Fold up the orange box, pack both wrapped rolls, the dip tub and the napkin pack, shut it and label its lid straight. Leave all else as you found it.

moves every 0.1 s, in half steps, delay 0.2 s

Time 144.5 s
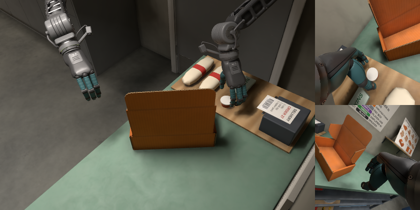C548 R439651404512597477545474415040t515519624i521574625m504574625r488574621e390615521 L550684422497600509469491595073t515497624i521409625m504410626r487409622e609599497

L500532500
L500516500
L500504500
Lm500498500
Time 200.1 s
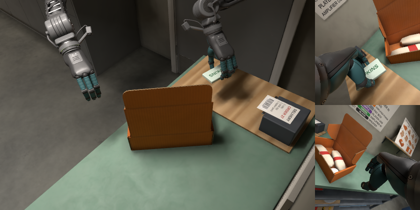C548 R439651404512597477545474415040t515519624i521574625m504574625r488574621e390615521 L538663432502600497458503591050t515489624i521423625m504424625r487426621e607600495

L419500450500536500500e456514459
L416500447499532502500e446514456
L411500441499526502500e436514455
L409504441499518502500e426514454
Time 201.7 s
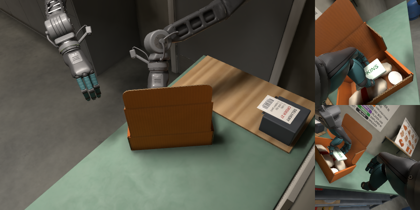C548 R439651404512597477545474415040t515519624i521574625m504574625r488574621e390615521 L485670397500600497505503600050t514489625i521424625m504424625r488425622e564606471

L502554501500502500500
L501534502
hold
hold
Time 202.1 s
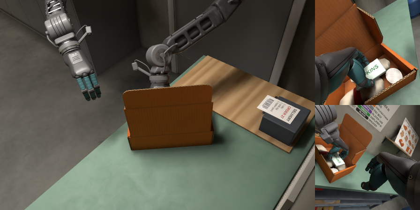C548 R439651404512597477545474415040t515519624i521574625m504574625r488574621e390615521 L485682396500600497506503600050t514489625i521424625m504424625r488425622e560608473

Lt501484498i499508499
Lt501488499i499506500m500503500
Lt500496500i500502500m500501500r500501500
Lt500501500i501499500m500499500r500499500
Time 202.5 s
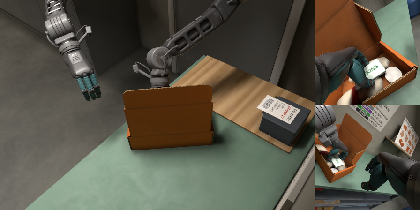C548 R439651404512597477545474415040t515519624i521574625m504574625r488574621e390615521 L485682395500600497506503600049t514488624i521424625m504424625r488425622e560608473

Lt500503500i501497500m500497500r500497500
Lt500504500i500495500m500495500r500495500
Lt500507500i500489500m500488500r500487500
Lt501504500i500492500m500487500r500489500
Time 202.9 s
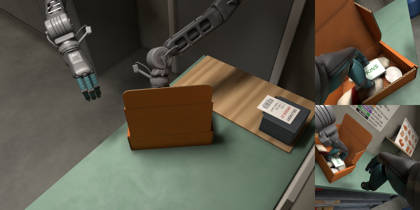C548 R439651404512597477545474415040t515519624i521574625m504574625r488574621e390615521 L485682396500600497506503600055t514491625i522421626m504422625r488423622e560608473

Lt501501500m500487500r500493500
Lt501498500
Lm500501500
L499496502m500504501
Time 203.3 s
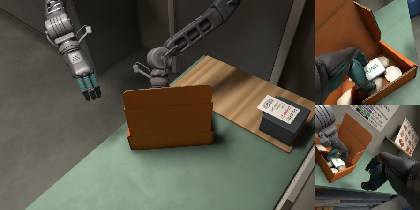C548 R439651404512597477545474415040t515519624i521574625m504574625r488574621e390615521 L486683396500600497506503600070t515496625i522412626m504408625r488412622e560608473

L498488501
L498478501m500503500
L498472501
L499474502
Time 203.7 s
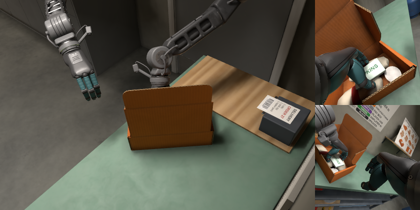C548 R439651404512597477545474415040t515519624i521574625m504574625r488574621e390615521 L485681396500600497505503600067t515494625i522412626m504411626r488412622e561608473

L500484500
L500494500
hold
hold
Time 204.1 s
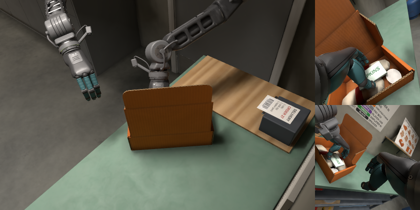C548 R439651404512597477545474415040t515519624i521574625m504574625r488574621e390615521 L485676396500600497505503600067t515494625i522412626m504413625r488412622e562607472

hold
hold
L504496499493508488500
L509490499488518478500
L511488499487522473500e509486486
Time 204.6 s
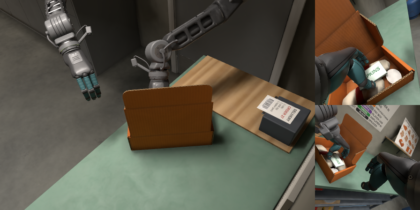C548 R439651404512597477545474415040t515519624i521574625m504574625r488574621e390615521 L486676396503600495508505600067t515494625i522412626m504413625r488412622e562607472

L513490500487522473500
L513490498487522473500
L513490500487522473500
L515490500489520476500
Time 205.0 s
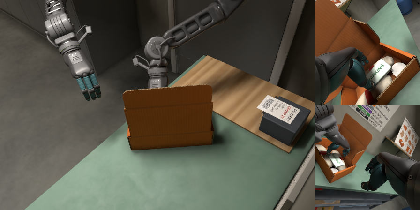C548 R439651404512597477545474415040t515519624i521574625m504574625r488574621e390615521 L489673396521596483526511596067t515494625i522412626m504413625r488412622e564605470

L518494501491516481500
L525498501495510488500
L531502501498504493500
L549504503
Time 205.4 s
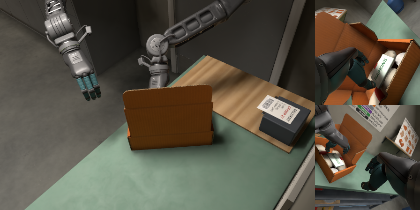C548 R438651404512597477545474415040t515519624i521574625m504574625r488574621e390615521 L493672395532591474538513592067t515494625i522412626m504413625r488412622e566604469

L570508503e558490509
L579512503e564486511
L575516502
L564524503
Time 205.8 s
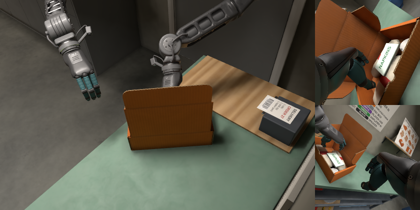C548 R439651404512597477545474415040t515519624i521574625m504574625r488574621e390615521 L507673396533590473539513591067t515494625i522412626m504413625r488412622e578602471

L556530502
L539528502
L525524501
L515524500
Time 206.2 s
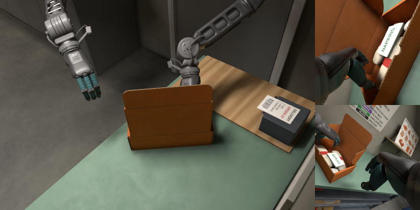C548 R439651404512597477545474415040t515519624i521574625m504574625r488574621e390615521 L519679396533590473539513591067t515494625i522412626m504413625r488412622e585601475

L508524500
L498514501
L489504501
L485502500
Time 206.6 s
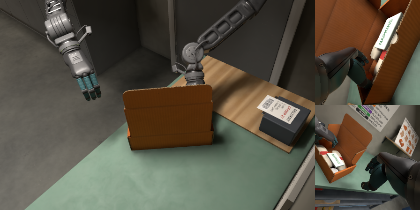C548 R439651404512597477545474415040t515519624i521574625m504574625r488574621e390615521 L521683396533590473539513591067t514494624i522412626m504413625r488412622e585603476

L485502500
L489502501t504499500
hold
Lt505499500
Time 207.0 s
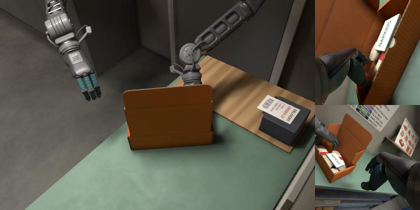C548 R439651404512597477545474415040t515519624i521574625m504574625r488574621e390615521 L518683396533590473539512591067t512495624i522412626m504413625r488412622e583603475

Lt505499500
Rt500498500i500502500m500503500r500503500 L498498499t506499500
L499486498
L497470497e511484491
L490454497
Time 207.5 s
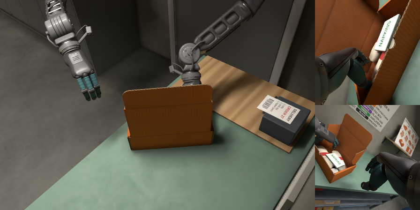C548 R439651404512597477545474415043t515518624i521576625m504576625r488577621e390615521 L518682396533590473539512591067t516494624i522412626m504413625r488412622e584603475

R507496498500502500500 L484448497t498500500
R534478492502508501500 L484456499t497500500
R567456485504514501500 L489466501
R586442480504518501500 L497474503501502502500
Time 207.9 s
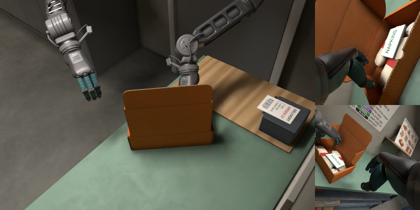C548 R441649404511597478543475413044t515518624i521576625m504577625r488577621e392616519 L515673396533591473539513591066t517494624i522412626m504413625r488412622e585600473

R588442479504520501500 L501480511502502507500
R586442478506520502500 L510482530501506517500
R586442480506518502500e562490440 L519482548503510526500
R589442481506518502500e538472430 L530484559503512530500
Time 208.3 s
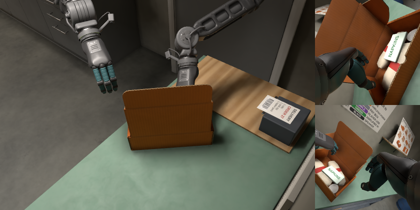C548 R460636399507598479531478407044t515517624i521576625m504577625r488577621e408618510 L515668399527593473541514590066t515494624i522412626m504413625r488412622e591598475

R586444480504518501500e523456419 L529484563505512533500
R573450481504516501500e517450424 L526484565506512533500
R560462481504512501500e518452434 L528484559505512531500
R547474477502508501500e525462451 L531494547503516524500
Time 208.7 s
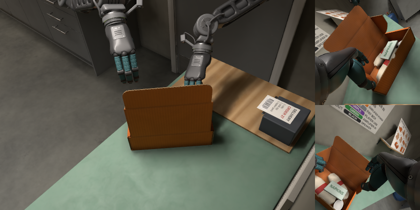C548 R478624395504598482518481403044t515517624i521576625m504577625r488577621e414610494 L520664412502597475544522587066t515494624i522412626m504413625r488412622e608592486

R537484469502506501500 L536504534500522519500
R534490458 L543514524498528512500
R532494445 L550522515498532508500
R536498425 L553526510496534507500
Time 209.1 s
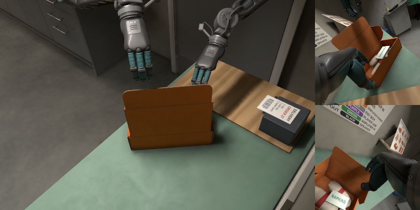C548 R487620389502599483514483402044t515517624i521576625m504577625r488577621e421603485 L527665421484596477554528579066t515494624i522412626m504413625r488412622e618584494

R542500410e549430442 L553526510496534507500
R545500409e545408436 L551524510496534507500
R537498415499500498500e552404447 L550524509496534507500
R522498448e539436470 L551524511496536505500
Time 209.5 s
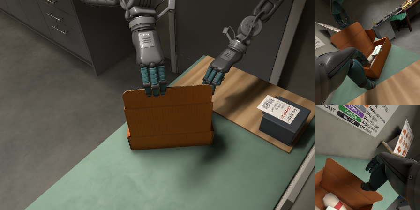C548 R494620373502599483514483402044t515517624i521576625m504577625r488577621e430594476 L537670423475595479569533565066t515494624i522412626m504413625r488412622e622581497

R508500481 L553526512496536505500
L551526511496536507500
L549526511496534507500
L534516506497522503500
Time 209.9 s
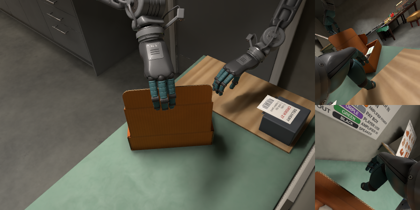C548 R498619364503599483514483402044t515517624i521576625m504577625r488577621e437580469 L549676425465592484583539540066t515494624i522412626m504413625r488412622e622581498

hold
hold
hold
hold
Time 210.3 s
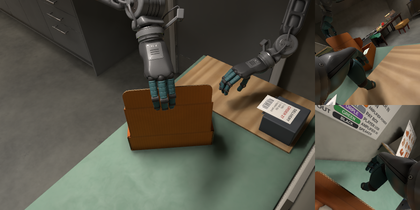C548 R498619364503598483514483403044t515517624i521576625m504577625r488577621e437581469 L553678426462591486586541531066t515494624i522412626m504413625r488412622e621582497

hold
Lt503499501i500497499m500499500
Lt528483500i501486497m500491501r499497500
Lt551458488i502471492m500475500r498483498
Lt551435470i504456479m500452490r497463491
Lt521426456i504463478m500448478r496455482
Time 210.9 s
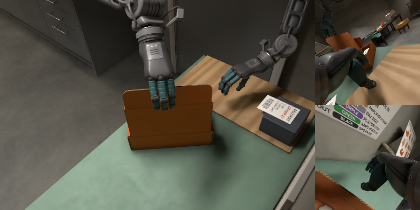C548 R498619364503598483514483403044t515517624i521576625m504577625r488577621e437581469 L553678426462591486586540531066t533486625i522404624m504407626r487410622e621582497

Lt491441460i503479485m501463478r497468483
Lt482467478i501490491
Lt486487492i501494494m500494494r499491491
Lt493495498
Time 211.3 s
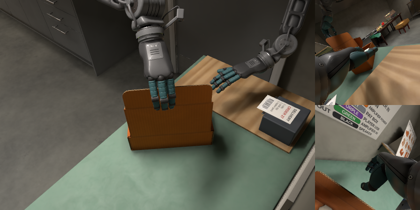C548 R498619364503598483514483403044t515517624i521576625m504577625r488577621e437581469 L553678426462591486586541531033t566404579i526361602m504350605r483363605e621582497

L487510494
L460532481
L437548474
L433548473t501500500
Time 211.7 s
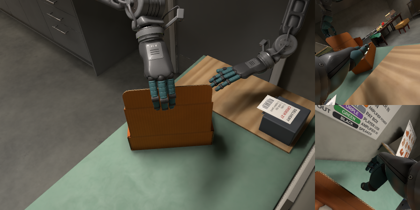C548 R498619364503598483514483403044t515517624i521576625m504577625r488577621e437581469 L551679425462591486586541531030t556396575i527357597m504347602r482356598e618586495

R500512500 L450542480
R500538500e497498497 L476534490t499500500
R498550506e487496496 L492532498500498500500t497499500
R497534516498500499500e471502498 L500534500
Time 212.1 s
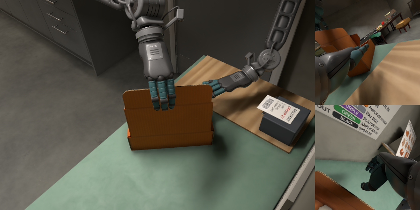C548 R498621364503598483514483403044t515517624i521576625m504577625r488577621e437581469 L539689420462591486586541531030t557397575i527357597m504347602r482356598e608595490

R497516537496500499500e447510503 L500530500t499499500
R497506566494500500500e425526513 Lt501500500
R494508588492500500500e420538523 Lm500501501r498502503
R496514595492500500500t500499500 Lt499500500r498503504
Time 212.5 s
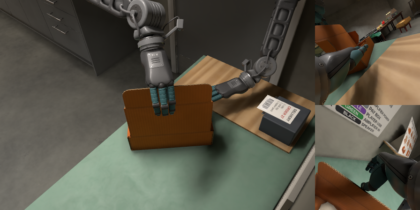C548 R497627369503598480514480403044t515518624i521576625m504577625r488577621e426583470 L538694419461591485585542531030t555396575i527357597m504346601r484351592e605598490

R495520591490500499500t500498501 Lt500500499r498504505
R496528589490500499500 Lt501500500m501502503r498505507
R497534585490500499500 Lt501500500m501501502r498506507
R497540577488500498500t499497500 Lm501502503r498507509
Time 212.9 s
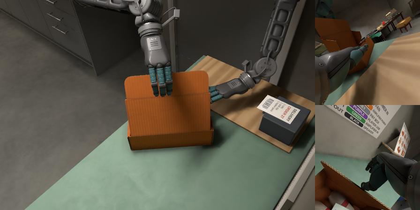C548 R497631388504596472514472405043t515519624i521576625m504577625r488577621e413593478 L538694419460591485585542531030t555396574i527357597m504346600r483351591e605599490

R498546568488500498500 Lm501503504r498508510
R497550558488500498500 L503512505t501500500r498509511
R496550541486500498500t500496500 Lm501503504
R496552528486500498500t500494500 Lm501503504r497509510
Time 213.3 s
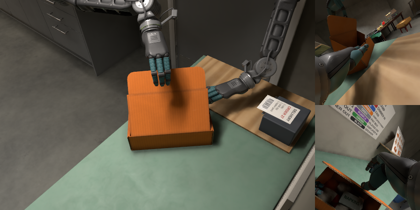C548 R496639404505593463513463408042t515520624i521576625m504577625r488577621e407602487 L538694419460590484585543531030t556396574i527357597m504345601r483352593e605599490

R496560513484502497500t500490501 Lr497509510
R497568495478502497500t500489501 Lt499500500r496509510
R498566485473500498500t499488501 Lm501504504r496509509
R497554482471500498500e523522515
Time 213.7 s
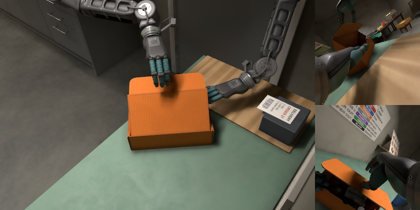C548 R496649408507587452512452413040t515521624i521576625m504577625r488577621e407608494 L538694419460590484585543530030t557396574i527357597m504346601r484354596e605599490

R496542484468502496500t500491501e524518511
R498534485464502495500e530518511 Lm501501501r497509510
R501528490470500497500t501504500i500499500m500499500r500494500
R500516494484500499500t501514499i500494500m500497500 Lr497510510
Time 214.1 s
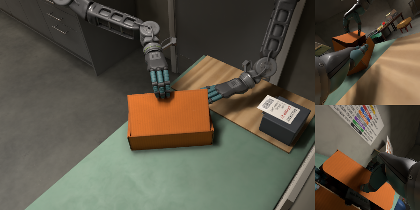C548 R496658404509575434510433426052t514510625i521577625m504577625r488577621e412613497 L538694419460590484585543530029t556396574i527357597m504348603r482355596e605599490

Rt502524497i500488499m500494499r500496500 Lr497510511
Rt503530494i499484497m500492498r500496499 Lm502500500r498511511
R498506499500500500500t502520496i499488498m500494498
Rt500507499m500494499r500498500
